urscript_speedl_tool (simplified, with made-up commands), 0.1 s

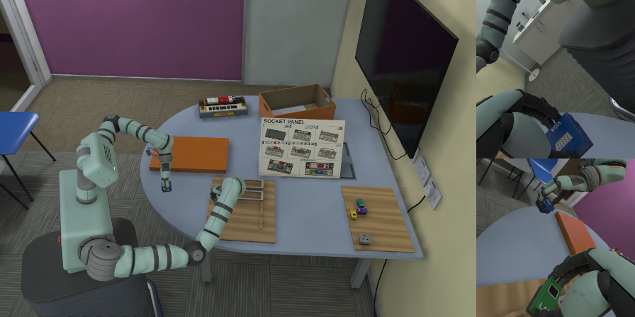R -65 1252 1062, 0 100 0, -58 0 81, 38, tips 12 15 104, 20 65 105, 5 65 105. L -309 1287 1193, 0 100 0, -18 0 98, 38, tips 13 -14 105, 20 -64 105, 5 -64 105. Base. Camera 1419, 1 68 73, 100 -2 0

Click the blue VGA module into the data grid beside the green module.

right: speedl(in_tool([0.000, 0.004, -0.001, 0.02, -0.01, 0.00]), a=5)
right: rq_move(183)
right: set_thumb([0.000, 0.000, 0.000])
right: set_index([0.000, 0.000, 0.000])
right: set_middle([0.000, 0.000, 0.000])
left: speedl(in_tool([0.002, 0.004, 0.001, 0.00, 0.00, 0.00]), a=5)
left: rq_move(184)
left: set_thumb([0.000, 0.000, 0.000])
left: set_index([0.000, 0.000, 0.000])
left: set_middle([0.000, 0.000, 0.000])
set_base([-0.067, 0.294, -0.11])
